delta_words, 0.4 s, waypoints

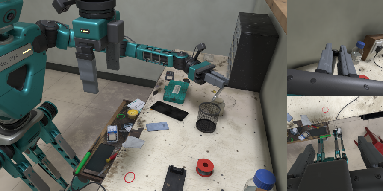R -82 231 428, 0 100 0, -31 0 -95, 94. L 287 403 700, 61 2 -80, -80 0 -61, 16. Camera 627, 1 55 83, 100 -2 0

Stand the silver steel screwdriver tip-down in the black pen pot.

R right 0 L left 1 down 70 near 1 tipaway 0 close 16
